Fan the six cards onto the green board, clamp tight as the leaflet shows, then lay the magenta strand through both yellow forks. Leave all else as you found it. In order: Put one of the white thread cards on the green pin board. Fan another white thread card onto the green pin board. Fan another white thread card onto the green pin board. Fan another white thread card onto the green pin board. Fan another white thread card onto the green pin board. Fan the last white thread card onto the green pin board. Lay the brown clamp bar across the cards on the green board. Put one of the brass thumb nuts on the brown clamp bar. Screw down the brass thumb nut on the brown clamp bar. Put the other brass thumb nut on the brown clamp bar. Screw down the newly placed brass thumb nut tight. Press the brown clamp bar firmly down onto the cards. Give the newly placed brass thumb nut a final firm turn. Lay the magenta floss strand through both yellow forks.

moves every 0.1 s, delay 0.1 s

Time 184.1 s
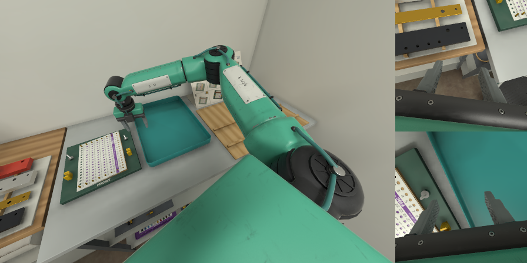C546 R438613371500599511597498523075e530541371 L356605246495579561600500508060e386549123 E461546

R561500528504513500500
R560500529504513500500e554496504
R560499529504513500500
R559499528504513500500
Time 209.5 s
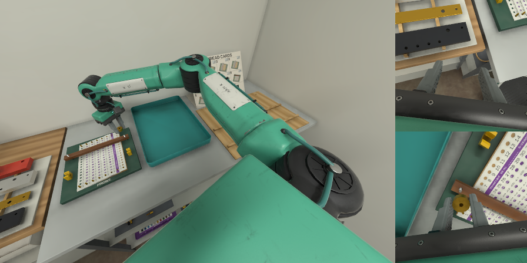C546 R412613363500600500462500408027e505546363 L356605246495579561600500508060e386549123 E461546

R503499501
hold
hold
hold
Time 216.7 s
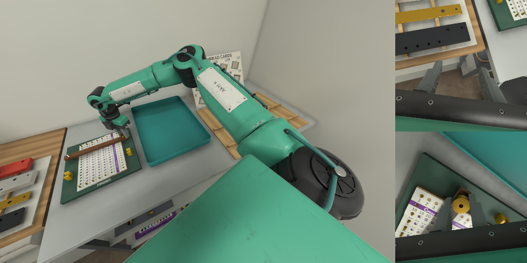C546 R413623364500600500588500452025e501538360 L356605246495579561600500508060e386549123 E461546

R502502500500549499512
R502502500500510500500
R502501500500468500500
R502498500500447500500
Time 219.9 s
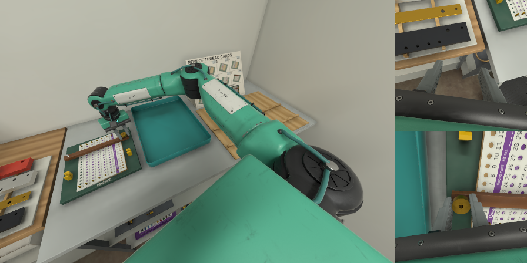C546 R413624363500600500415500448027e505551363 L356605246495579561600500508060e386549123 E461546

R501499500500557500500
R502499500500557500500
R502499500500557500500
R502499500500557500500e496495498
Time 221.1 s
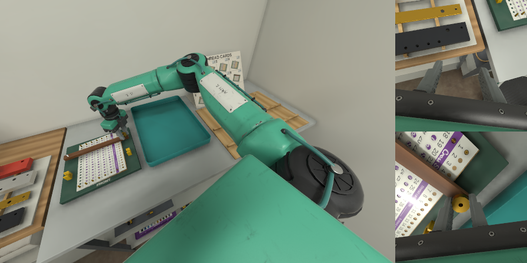C546 R413624363500600501530499595025e503545362 L356605246495579561600500508060e386549123 E461546

hold
hold
hold
R501499499500521500500
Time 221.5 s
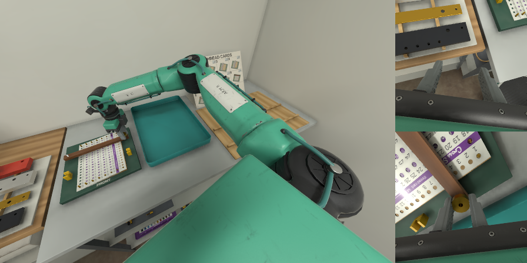C546 R413624363501600500492500600025e504546362 L356605246495579561600500508060e386549123 E461546

R501500499500543500500
R501500500500553500500
R501500500501554500500e495492496
R501500501501554500500
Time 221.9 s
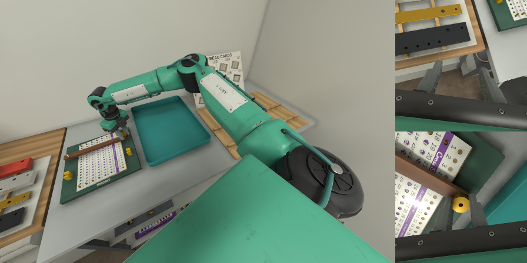C546 R413624363500600500550500587025e503544362 L356605246495579561600500508060e386549123 E461546

R501500501501554500500
R501500502501554500500
R502500502501554500500
R502500502501555499500
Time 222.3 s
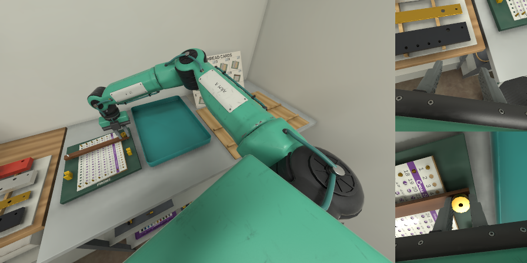C546 R413624363500600500597500526025e502541361 L356605246495579561600500508060e386549124 E461546

R503500502501555499500
R503500502501554499500e495492495
R504500502501554499500
R504500502501554499500
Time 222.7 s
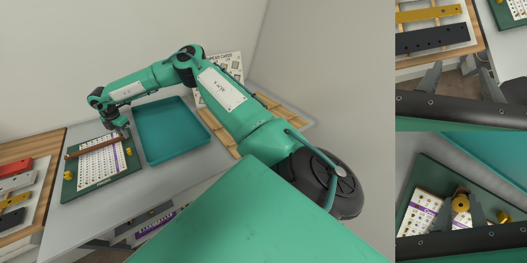C546 R413624363500600500586500449025e501538359 L356605246496579561600500508060e386549123 E461546

R505500502501547499512 L502499500
R505500501500509499500
R503499500500468500500
R501499500500447500500
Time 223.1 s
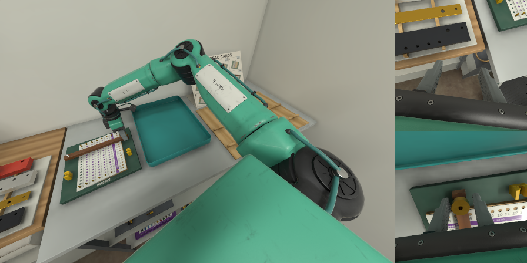C546 R413624363500600500563500422037e501537359 L356605246495579561600500508060e386549123 E461546

R500499499500443500500e498508501
R501499500500443500500
R502499498500443500500
R503499495499443499500
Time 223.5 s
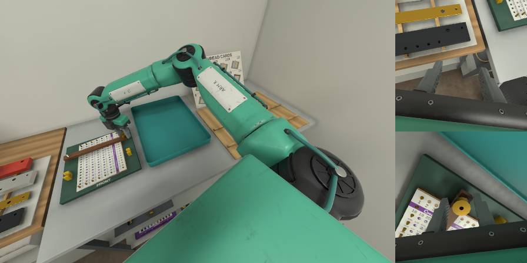C546 R413624365500600501600500493040e502540360 L356605245496579561600500508060e386549123 E461546

R503499492498442499500
R502500498499443500500
R501500501499443500500
R501500500499443500500
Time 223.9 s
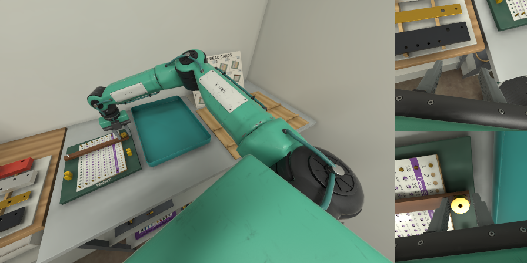C546 R413624364500600500572499570037e503544362 L356605246495579561600500508060e386549123 E461546

R501499499499443500500e499505500
R502499499500443501500
R501499500500443501500
R501499500500443500500
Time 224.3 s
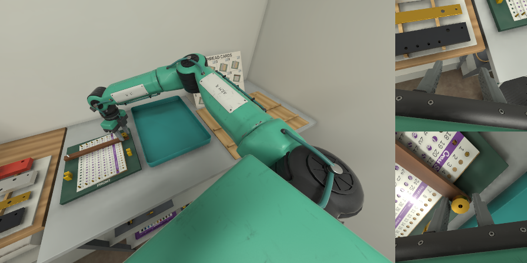C546 R413624363500600500496500600037e504547363 L356605246495579561600500508060e386549123 E461546

R501499500499444500500
R501498500499444500500
R502498501500443500500
R502499500500443500500e500504500
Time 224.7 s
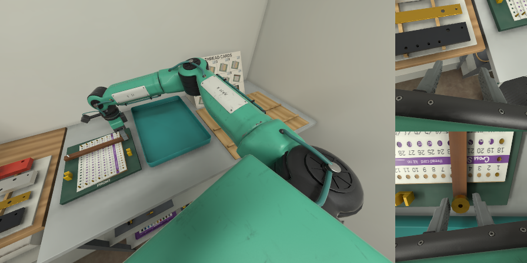C546 R413624363501600500423501564037e504549363 L356605246495579561600500508060e386549123 E461546

R501499499499443500500
R501499499499444500500
R501499500499444500500
R501499500500443500500
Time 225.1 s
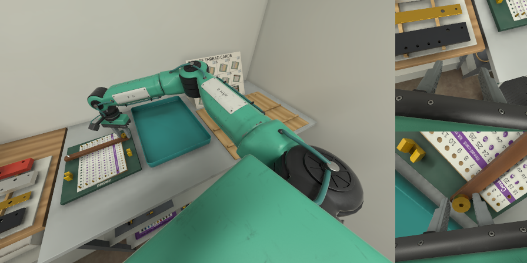C546 R413624363501600500401501486037e505552363 L356606246495579561600500508060e386549123 E461546

R501499500500443500500
R501499499499443500500e500502499
R501498500499451500478
R501498500500490500500
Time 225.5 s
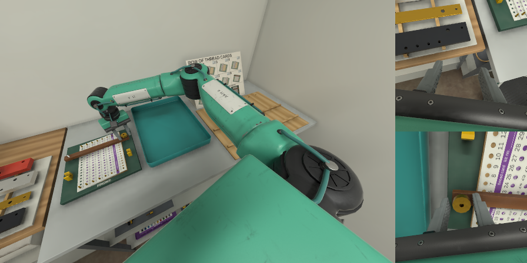C546 R413624363501600500444501417037e505552363 L356605246495579561600500508060e386549123 E461546

R501499500500532500500
R502499501501553500500
R502500501501557500500
R502500500501557500500e498494498
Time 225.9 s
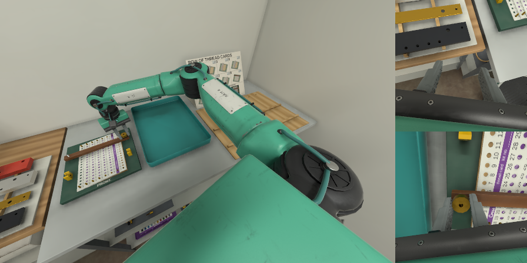C546 R413624363501600500414501448027e505552363 L356605246495579561600500508060e386549123 E461546

R502500500501557500500
R502500500501557500500
R502500500501557500500
R502500500501557500500
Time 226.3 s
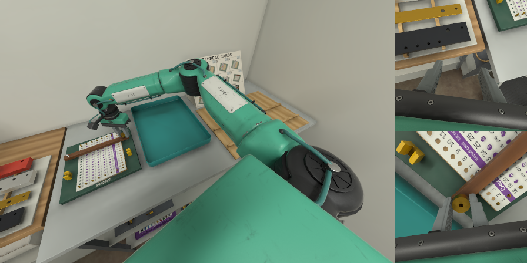C546 R413623363501600500404501530027e504549363 L356605246495579561600500508060e386549123 E461546

R501500500500557500500
R501500500500557500500
R501500501501557500500e496493497
R501500501501556500500
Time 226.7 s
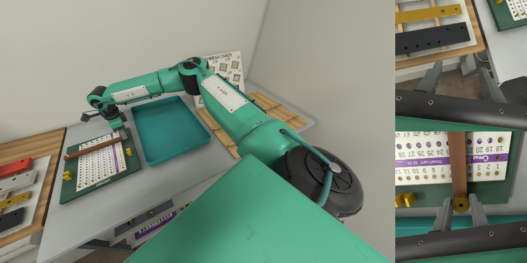C546 R413623363500600500459500591027e504547363 L356605246495579561600500508060e386549123 E461546

R501500501501557500500
R501500501501557500500
R501500501501557500500
R501500501501557500500
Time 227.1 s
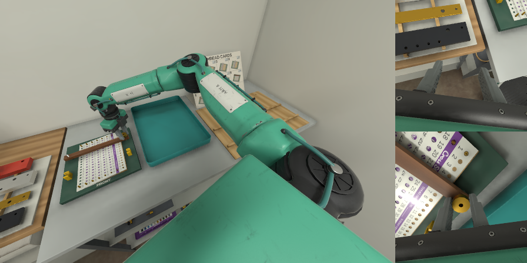C546 R413623363500600500540500592027e503545362 L356605246495579561600500508060e386549123 E461546

R502500501501557500500e495493497
R502500502501556499500
R502500502501556499500
R502500502501557499500
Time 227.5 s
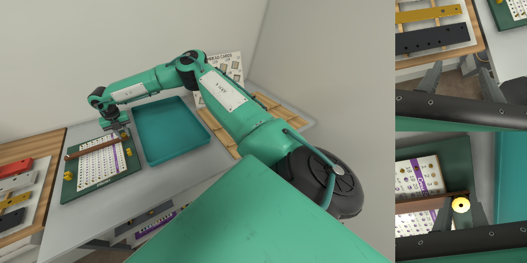C546 R413624363500600499595500532027e502542361 L356605246495579561600500508060e386549124 E461546

R502500502501557500500
R502500502501557499500e494490494
R502500502501557499500
R502500502501557499500
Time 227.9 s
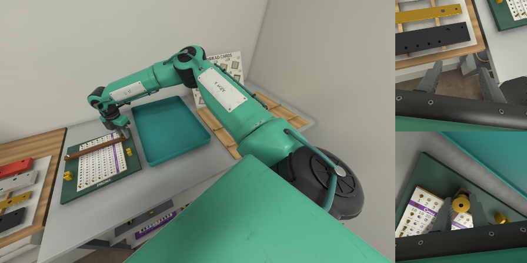C546 R413624363500600500587500451027e501538360 L356605246495579561600500508060e386549124 E461546

R503500502501553499500
R503500502501533499500
R503500502501513499500
hold
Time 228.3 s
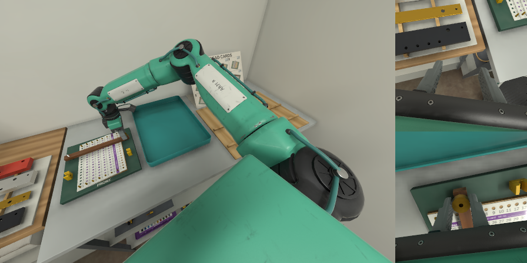C546 R413624363501600500544500410027e500535358 L356605246495579561600500508060e386549124 E461546

hold
hold
R501499500500500500500
hold
hold
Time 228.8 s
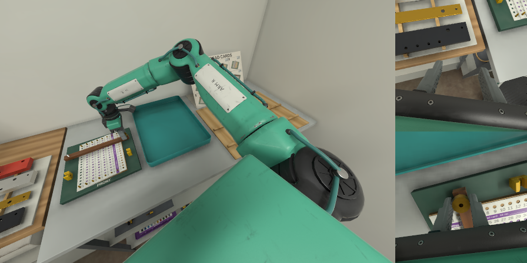C546 R413624363501600500542500409027e500535358 L356605246495579561600500508060e386549123 E461546

hold
R502500501500476500510
R503500502500452500500
R503500501500443500500
R501499499499444501500
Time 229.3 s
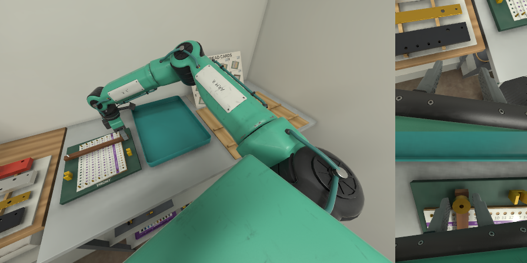C546 R413624364501600500577500436037e501538360 L356605246495579561600500508060e386549123 E461546

R501499499499444500500
R501499499500443500500
R501499500500443500500
R501499500499443500500e500507501
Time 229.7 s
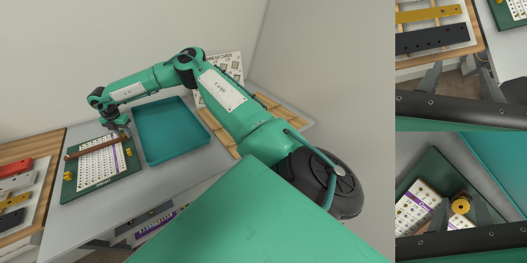C546 R413624363501600501599499514037e502542361 L356605246495579561600500508060e386549123 E461546

R501499500499443501500
R501499499499443501500
R502499499500444500500
R501499500500444500500
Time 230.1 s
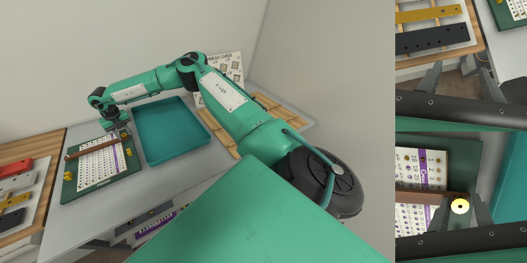C546 R413624363500600500555500583037e503545362 L356605246495579561600500508060e386549123 E461546

R501499500499443500500
R501499500499443500500
R502499500499444501500e499503500
R501499500500443501500
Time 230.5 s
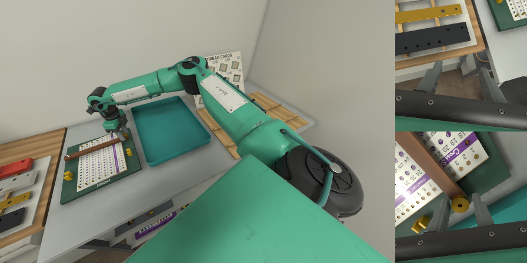C546 R413624363501600500475500597037e504547363 L356605246495579561600500508060e386549123 E461546

R501498500500443500500
R501498499499443500500
R502499500499443500500
R502500500500443500500
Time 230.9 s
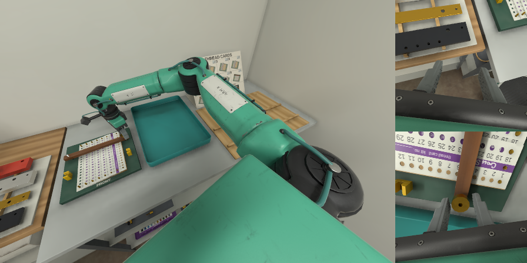C546 R413623363501600500411501546037e504549363 L356605246495579561600500508060e386549123 E461546

R501500499500444500500
R501499499499444500500
R501498500499443500500e497502499
R501499500500443500500
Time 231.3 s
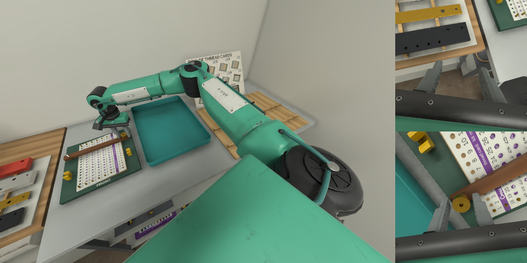C546 R413623363501600500406501466037e505551363 L356605246495579561600500508060e386549123 E461546

R501499500500443500500
R502500500499451500478
R501499500500490500500
R501499500500532500500
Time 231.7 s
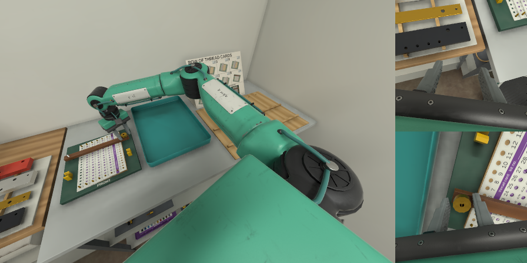C546 R413624363501600500453500412026e505553363 L356605246495579561600500508060e386549123 E461546

R502499501501553500500
R502499501501555500500
R502499501501542500500e498494498
R502499501501528500500
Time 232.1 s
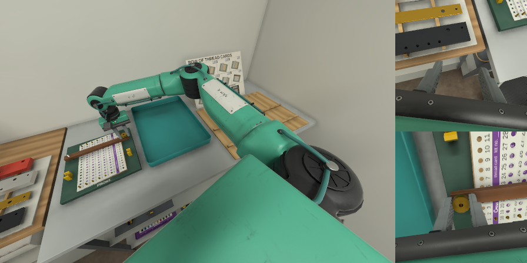C546 R413624363501600500407501464025e504551363 L356605246495579561600500508060e386549123 E461546

R502499501501521500500
R502499501501520500500
R502499501501519500500
R502499501501522500500
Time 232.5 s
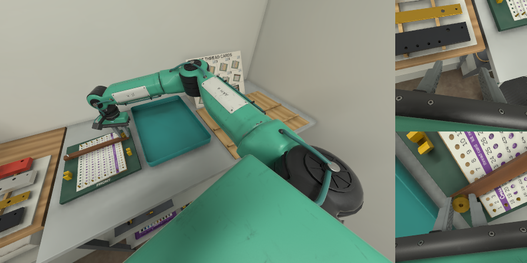C546 R413623363501600500400501495025e504550363 L356605246495579561600500508060e386549123 E461546

R502499501501535500500
R502499501501546500500
R502499501501539500500
R502499501501527500500
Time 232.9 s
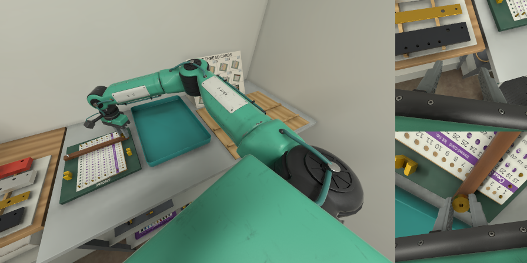C546 R413623363500600499411501545025e505549363 L356605246495579561600500508060e386549123 E461546

R502499501501521500500
R502499501501520500500
R502499501501519500500
R502499501501521500500
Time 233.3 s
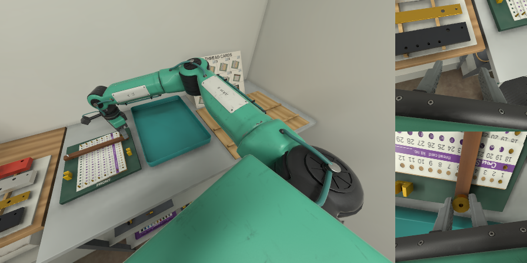C546 R413623363500600500429500570025e505548363 L356605246495579561600500508060e386549123 E461546

R502499501501535499500
R502499501501546499500e495494497
R502499501501540500500
R502499501501528500500
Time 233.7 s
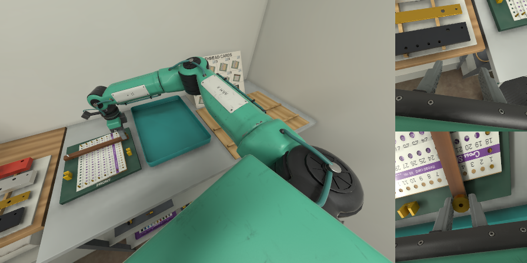C546 R413624363500600500474501596025e504547363 L356605246495579561600500508060e386549123 E461546

R502499501501521500500
R502499501501519500500
R502499501501519500500
R502499501501522500500
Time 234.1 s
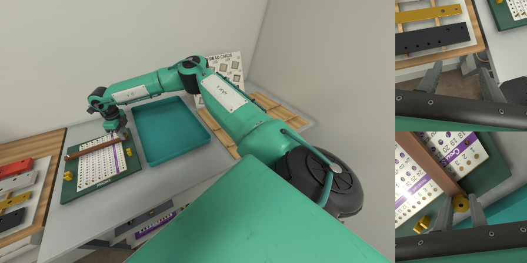C546 R413624363500600499504501600025e504547363 L356605246495579561600500508060e386549123 E461546

R502499501501535500500
R502499501501546499500
R502499501501540499500
R502499501501528500500e495495497
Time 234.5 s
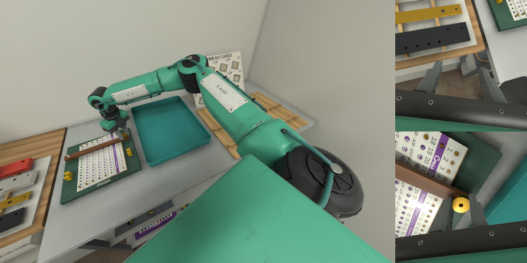C546 R413624363500600499554500584025e504545362 L356605246495579561600500508060e386549123 E461546

R502499502501521500500
R502499502501519500500
R502499502501519500500
R502499502501522499500
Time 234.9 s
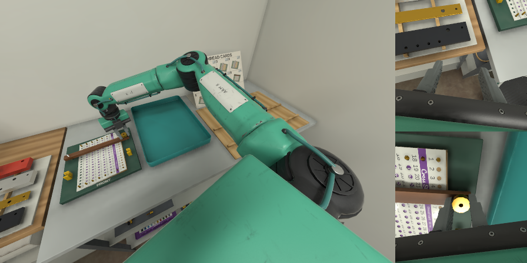C546 R413623363500600499577500564025e503543362 L356605246495579561600500508060e386549123 E461546

R502500502501535499500
R502500502501546499500
R502500502501540499500
R502500502501528499500
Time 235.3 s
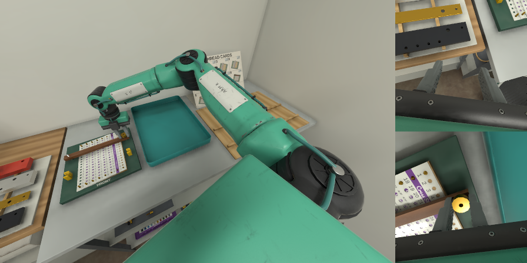C546 R413623363500600499599500516025e503542361 L356605246495579561600500508060e386549124 E461546

R502500502501521499500
R502500502501519499500
R502500502501519499500
R502500502501522499500
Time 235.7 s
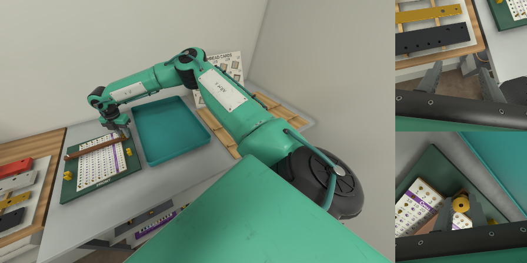C546 R413623363500600500599500485025e502541361 L356605246495579561600500508060e386549124 E461546

R502500502501535499500e495492495
R503500502501549499500
R503500502501556499500
R503500502501549499512
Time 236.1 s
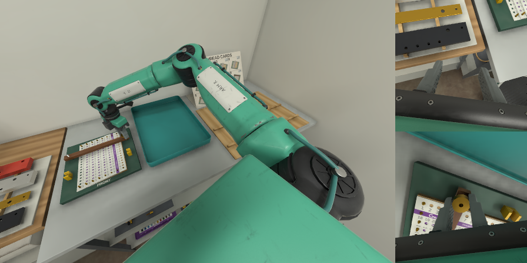C546 R413624363500600500575500434025e501537360 L356605246495579561600500508060e386549124 E461546

R503500502501510499500
R502499500500469500500
R501499499500448500500
R501499499500444500500
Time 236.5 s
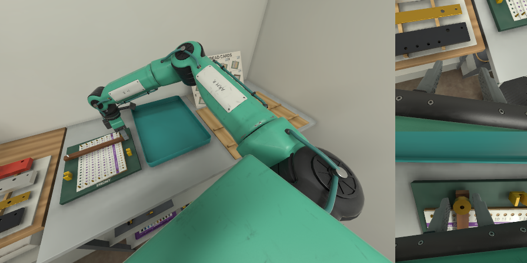C546 R413624363500600500577500436037e501539360 L356605246495579561600500508060e386549123 E461546

R501499499500443500500
R501499499499443500500
R502499500499443500500
R501499500499443500500e500508501
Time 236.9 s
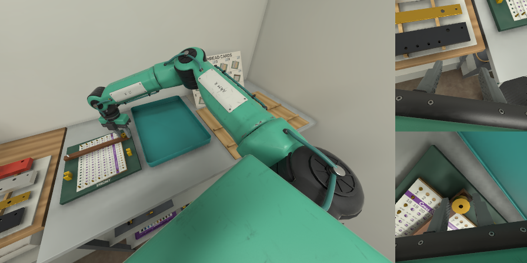C546 R413624363501600500599499514037e503543361 L356605246495579561600500508060e386549123 E461546

R501499500500443501500
R501499499500443501500
R502499500500443500500
R501499500500446500500
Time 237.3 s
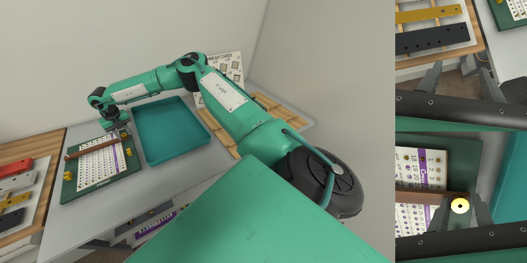C546 R413624363500600500555500583037e503545362 L356605246495579561600500508060e386549123 E461546

R501499500499459500500
R501500500499473500500e499502499
R501499500500480500500
R501499500500481500500
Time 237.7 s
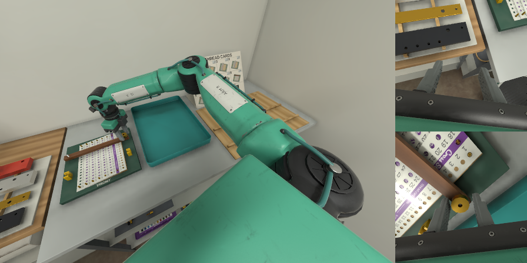C546 R413624363501600500504500600037e503546362 L356605246495579561600500508060e386549123 E461546

R502499500500482500500
R502499500500480501500
R501499499499466501500
R501499499499454500500
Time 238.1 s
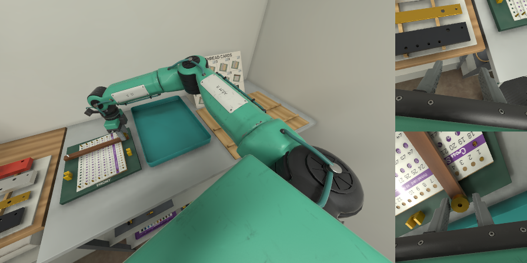C546 R413624363500600500472500596037e504548363 L356605246495579561600500508060e386549123 E461546

R501499500500460500500
R501499500500473500500
R502499500500480500500
R502499500500481500500
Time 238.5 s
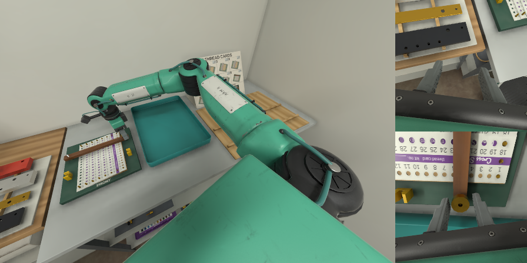C546 R413624363501600500428501570037e504549363 L356605246495579561600500508060e386549123 E461546

R501499500500482500500
R501499499500479500500
R501499499500466500500
R501499500499452500500e499502499
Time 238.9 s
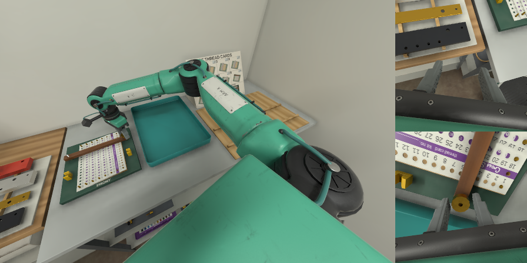C546 R413624363501600500410501543037e504550363 L356605246495579561600500508060e386549123 E461546

R501499500499445500500
R501499500499444500500
R502499500499443500500
R502499500500443500500
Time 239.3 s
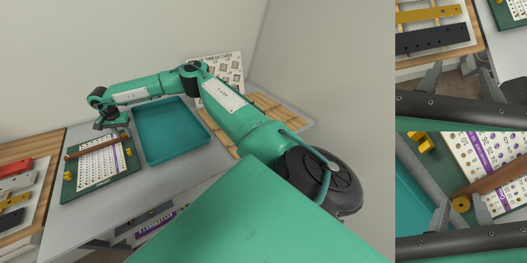C546 R413624363501600500406501466037e505552363 L356605246495579561600500508060e386549123 E461546

R501500500500443501500
R501499499499447500500
R501499500500467500500
R501499500500488500500
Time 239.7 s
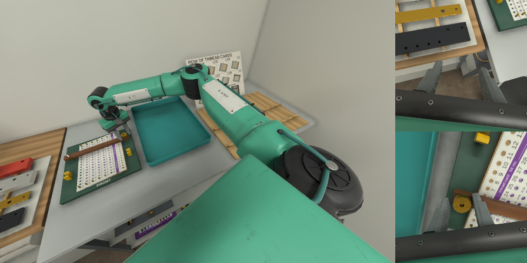C546 R413624363501600500458500409037e505553364 L356605246495579561600500508060e386549123 E461546

R501499500500498500500
hold
hold
R502499500500524500478e499497499
